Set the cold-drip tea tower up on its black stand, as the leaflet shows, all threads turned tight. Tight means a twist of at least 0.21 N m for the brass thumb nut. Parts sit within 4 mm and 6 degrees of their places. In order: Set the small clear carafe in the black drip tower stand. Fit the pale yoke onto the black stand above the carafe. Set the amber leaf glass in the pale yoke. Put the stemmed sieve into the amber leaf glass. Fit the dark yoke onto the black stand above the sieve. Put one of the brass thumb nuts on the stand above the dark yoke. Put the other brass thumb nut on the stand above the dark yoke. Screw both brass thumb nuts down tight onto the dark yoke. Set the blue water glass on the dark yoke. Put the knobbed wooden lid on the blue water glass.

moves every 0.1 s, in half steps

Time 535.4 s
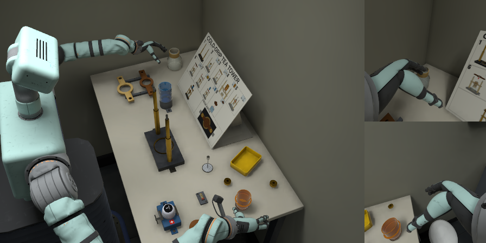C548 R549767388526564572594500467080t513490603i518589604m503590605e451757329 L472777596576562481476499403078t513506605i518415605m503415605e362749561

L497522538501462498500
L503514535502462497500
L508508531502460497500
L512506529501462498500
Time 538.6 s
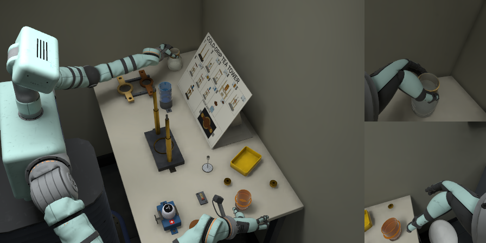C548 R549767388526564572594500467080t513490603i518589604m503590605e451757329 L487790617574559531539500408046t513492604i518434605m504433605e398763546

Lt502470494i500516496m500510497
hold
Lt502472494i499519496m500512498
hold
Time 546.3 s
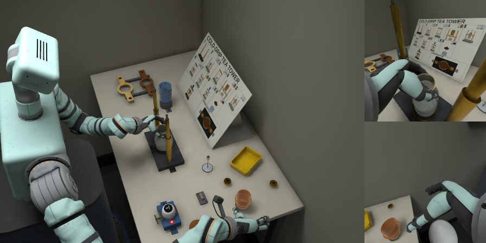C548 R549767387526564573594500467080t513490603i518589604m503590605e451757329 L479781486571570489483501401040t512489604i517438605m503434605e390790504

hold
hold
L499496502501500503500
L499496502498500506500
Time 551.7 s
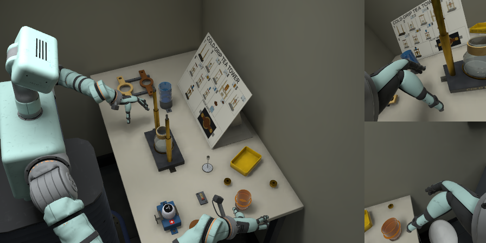C548 R549767387526564572594500467080t513490603i518589604m503590605e451756329 L450788516527594478425507434081t512511603i518411604m503411605e360761554

L495470604512532510500
L495470604512532510500
L494472603513532509500
L490478601513534509500
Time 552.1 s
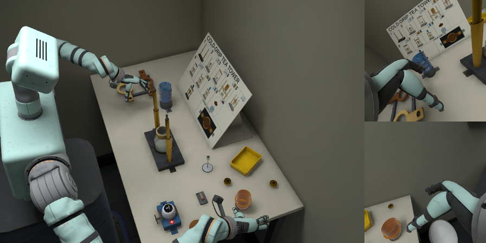C548 R549767387526564572594500467080t513490603i518589604m503590605e451756329 L448782539515597482411505455081t512511603i518411604m503411605e352732564

L486486596513534509500
L481494590515534507500
L472504584516534505500
L462518575516534505500
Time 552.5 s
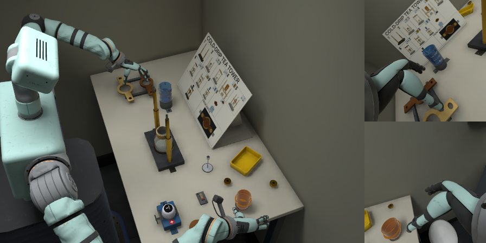C548 R549767388526564572594500467080t513490603i518589604m503590605e451756329 L444782559505599490402503480081t512511603i518411604m503411605e350712565

L447536561514534504500
L441546548511532505500
L445546538510528504500
L455536526508522503500
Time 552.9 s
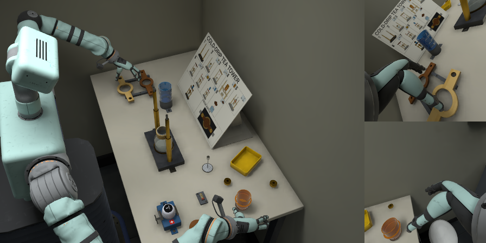C548 R549767388526564572594500467080t513490603i518589604m503590605e451756329 L434790570501600497400501501081t512511603i518411604m503411605e347710564

L470522514506514502500
L482510505504508500500
L492502502
hold
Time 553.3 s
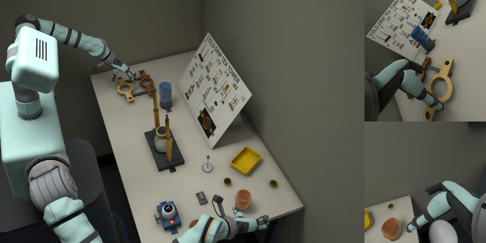C548 R549767388526564572594500467080t513490603i518589604m503590605e451756329 L429795574500600500400500510081t512511603i518411604m503411605e345713563

hold
hold
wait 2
L499498497
hold
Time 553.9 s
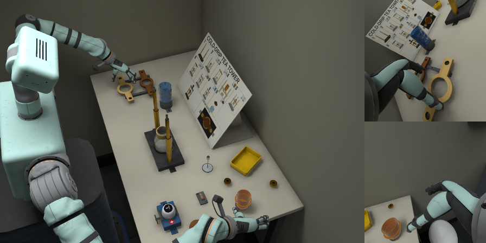C548 R549767388526564572594500467080t513490603i518589604m503590605e451756329 L429795573500600500400500510081t512511603i518411604m503411605e345713564

hold
hold
L497514498
L495532497
L495540497
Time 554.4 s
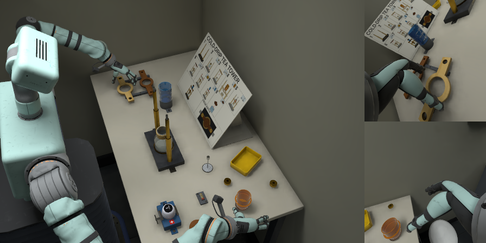C548 R549767387526564572594500467080t513490603i518589604m503590605e451756329 L428799573500600500400500510081t512511603i518411604m503411605e345717564

L497542498499500502500
L498532496
L498518496
L498506499
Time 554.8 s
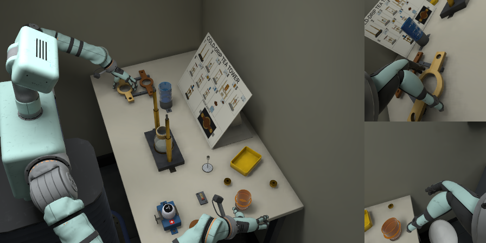C548 R549767388526564572594500467080t513490603i518589604m503590605e451756329 L428806573499600499400500510081t512511603i518411604m503411605e345724563

hold
hold
Lt500497501i500503501m500504500
Lt500495501i500505501m500506500
Li500505500m500506500
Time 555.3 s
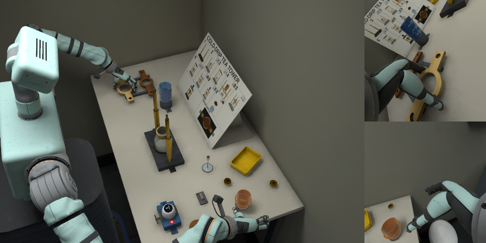C548 R549767388526564572594500467080t513490603i518589604m503590605e451756329 L428806573499600500400499510081t513509604i518415605m504414605e345724563

Lt500495501i500503500m500506501
Lt500498500i500495498m500506500
Lm500505500
Lm500505500
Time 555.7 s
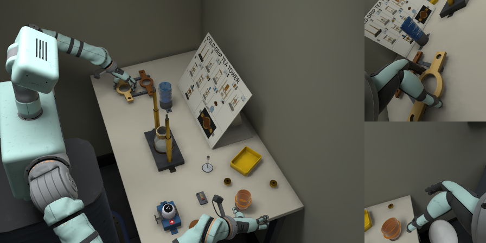C548 R549767388526564572594500467080t513490603i518589604m503590605e451756329 L428806573499600500400499510076t513507604i518416606m504420605e345724563

Lt500488502i500502500m500503500
Lt500477502i500510502m500506500
Lt501468501i500515502m500509500
Lm500510500
Lt501469500i499514502m500511500
Lm500511499
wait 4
L497498501
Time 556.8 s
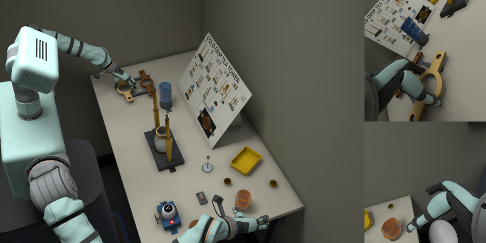C548 R549767388526564572594500467080t513490603i518589604m503590605e451756329 L428806573500600500400500510071t512504605i517420607m503421605e345724563

hold
hold
L498484499
L499466497
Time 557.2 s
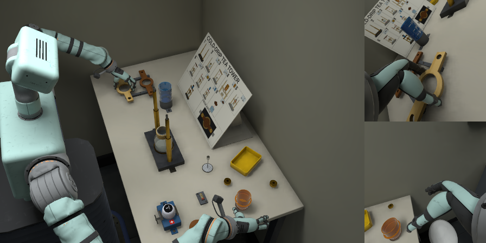C548 R549767388526564572594500467080t513490603i518589604m503590605e451757329 L428805573500600500400500510071t512504605i517420607m503421605e345723564

L509440482500502500500
L520420465
L528416449500502500500
L534418439
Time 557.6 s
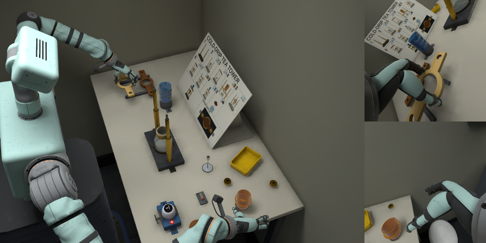C548 R549767388526564572594500467080t513490603i518589604m503590605e451756329 L432790566499600500401499511071t512504605i517420607m503421605e348708564

L536420433498502499500
L536420433
L532420435498504499500
L528418435
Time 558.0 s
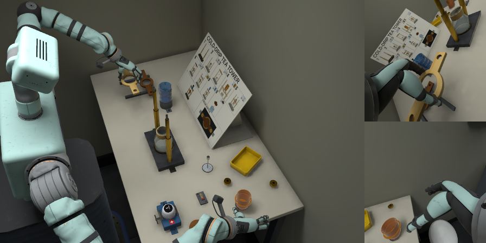C548 R549767388526564572594500467080t513490603i518589604m503590605e451756329 L440775554500600500401500512071t512504605i517420607m503421605e352698563

L525416435500502500500
L522416436500504500500
L519414436
L516412437498504499500
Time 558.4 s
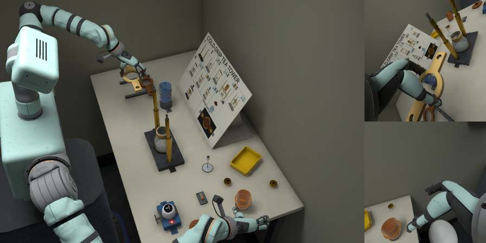C548 R549767387526564572594500467080t513490603i518589604m503590605e451756329 L446755538500600500401500515071t512504605i517420607m503421605e354700564

L518414435498504499500
L522420431
L530428427500502500500
L537434424500502500500
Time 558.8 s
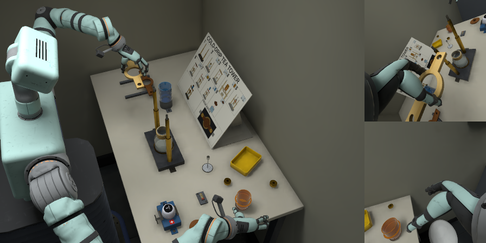C548 R549767388526564572594500467080t513490603i518589604m503590605e451756329 L451740525500600500401500516071t512504605i517420607m503421605e368708567

L543444418
L548454414
L551468412
L556478412
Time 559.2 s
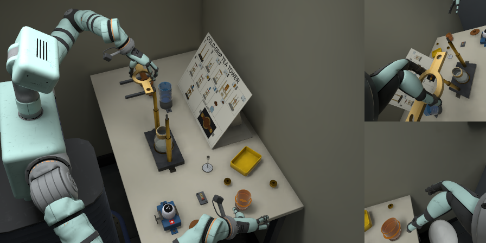C548 R549767387526564572594500467080t513490603i518589604m503590605e451756329 L462729504499600500401499517071t512504605i517420607m503421605e396708564

L558488413
L555498417e601506446
L543516437
L525534461
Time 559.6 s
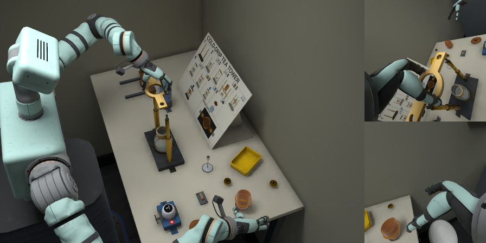C548 R549767387526564572594500467080t513490603i518589604m503590605e451757329 L475730487499600500402499517071t512504605i517420607m503421605e417708553

L510534485t500470500m502511500
L499524497
L496510502
hold
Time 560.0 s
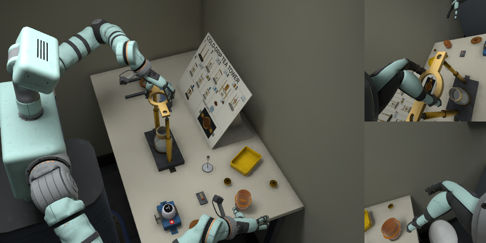C548 R549767387526564572594500467080t513490603i518589604m503590605e451757329 L476736485500600500402500517071t511504604i518420607m504420606e419712552

hold
L497498501
hold
L499500502499498497500
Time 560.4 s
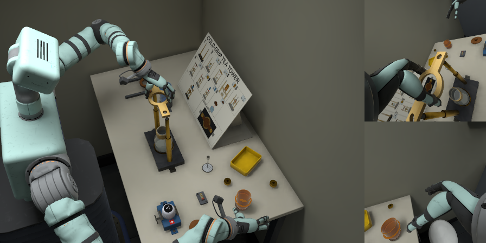C548 R549767387526564572594500467080t513490603i518589604m503590605e451757329 L476736485500600500402500517071t511504604i518420607m504420606e419712552

L502502501499494497500t502470500m500511499
L502504501
L502506501
L499508502
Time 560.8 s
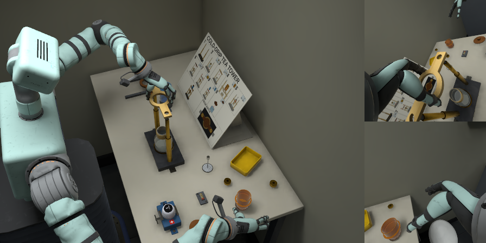C548 R549767387526564572594500467080t513490603i518589604m503590605e451757329 L477738485501600500401501515071t511504604i518420607m504420606e419713552

L497508501
L496508500t503470500
L497508501
L497508501
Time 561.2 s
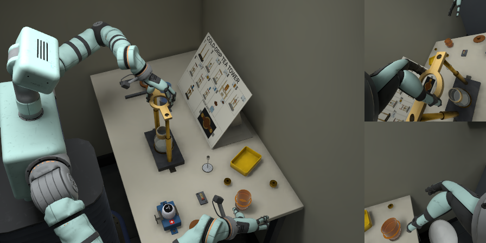C548 R549767387526564572594500467080t513490603i518589604m503590605e451757329 L477740485501600500401501515071t512504605i518420607m504421606e419715552

L497508501
L497510501
L497510501
L497508501
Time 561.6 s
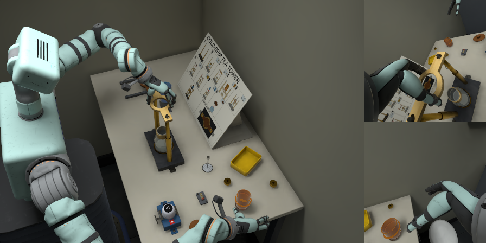C548 R549767387526564572594500467080t513490603i518589604m503590605e451757329 L477743485501600500401501515071t513504605i518420607m504421606e419717552

L497508501
L496508502
L497508501
hold
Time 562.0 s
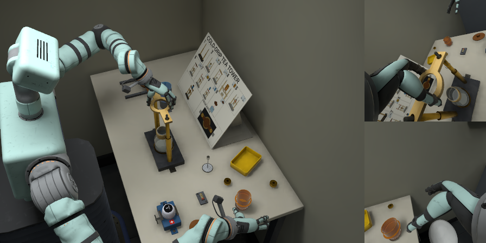C548 R549767387526564572594500467080t513490603i518589604m503590605e451757329 L477745485501600500401501515071t512504605i518420607m504421606e418718552

hold
hold
L497512501
L497530501
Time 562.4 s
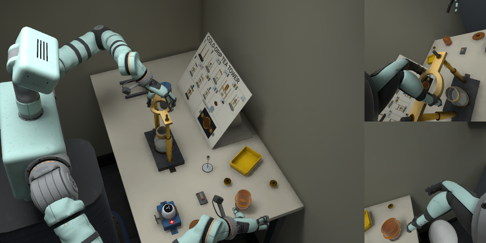C548 R549767387526564572594500467080t513490603i518589604m503590605e451757329 L477747485501600500401501515071t512504605i518420607m504421606e418719552

L497546501
L497554501499498497500e492550497
L497556501e490554496
L498554499500500500500
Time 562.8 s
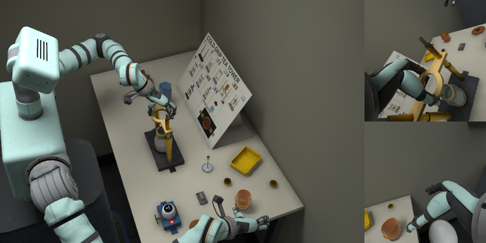C548 R549767387526564572594500467080t513490603i518589604m503590605e451756329 L477760485502600499401502514071t512504605i518420607m504421606e417729552

L498550499
L497540501
L497526501
L498514499
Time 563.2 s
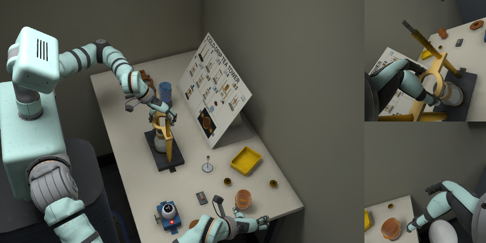C548 R549767387526564572594500467080t513490603i518589604m503590605e451757329 L477768485501600499401501515071t512504604i518420607m504421606e415735552

hold
L497500501t504469500i498512501
hold
hold
L497498501
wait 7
Lt503479502i499509502m500508500
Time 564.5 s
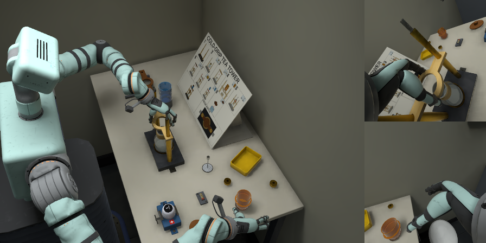C548 R549767387526564572594500467080t513490603i518589604m503590605e451757329 L477768485501600499401501515071t512504605i517419607m503421606e415736552

Lt501494501i500502501m500502500
L500500500t500501500i500499500m500499500
Lt500501500i500498499m500498500
L497500501t500501500m500498500
Lt500501500m500497500
Lt501503499i500497499m500493500
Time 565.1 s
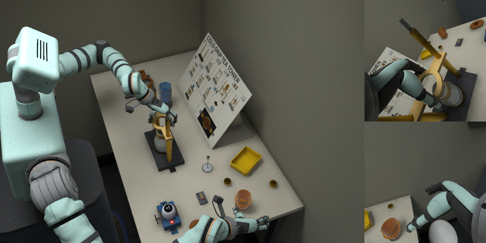C548 R549767387526564572594500467080t513490603i518589604m503590605e451757329 L477768485501600499401501515077t511508604i517419607m503418606e415736551

Lt501503499i500494498m500493500
Lt502503499i501491497
Lt501501500i501490497
Li501494498m500499499
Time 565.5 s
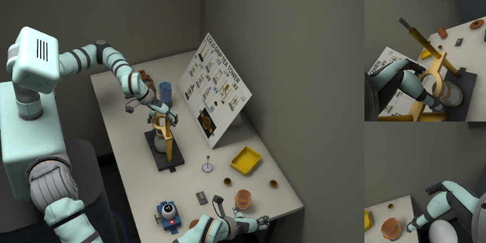C548 R549767387526564572594500467080t513490603i518589604m503590605e451757329 L477769485501600499401501514081t513512603i518412605m503411606e415736551

hold
hold
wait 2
L497496501
L497492501
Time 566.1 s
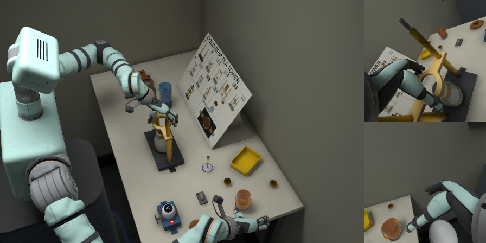C548 R549767387526564572594500467080t513490603i518589604m503590605e451757329 L477768485501600500401501514081t513511603i518411604m503411605e415736551

L497478501
L501464503498498499500
L519446507492490497500
L538438510485482498500
